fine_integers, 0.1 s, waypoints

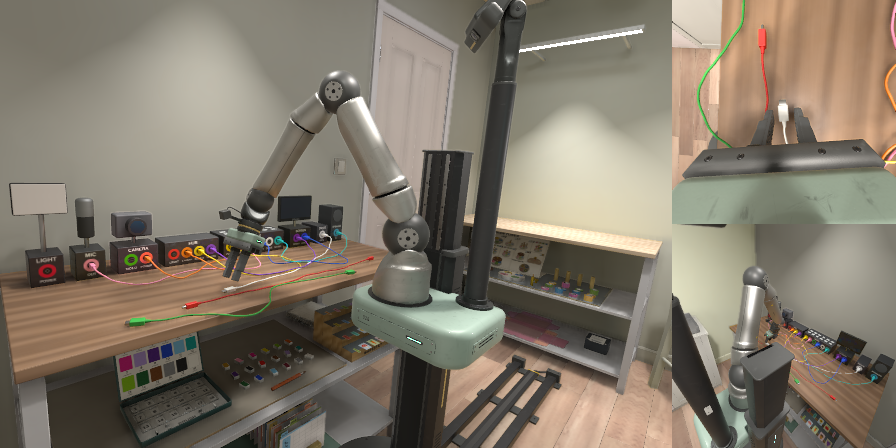R 326 -351 46, 42 6 -91, 14 -99 0, 29. Base. Camera 783 491 364, -70 -70 -17, -71 70 6
32566,-35085,4559,-30304,-2114,-6682,2860,0,0,0

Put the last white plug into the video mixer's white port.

32706,-34942,2559,-30305,-2112,-6682,2861,-20,-1,1
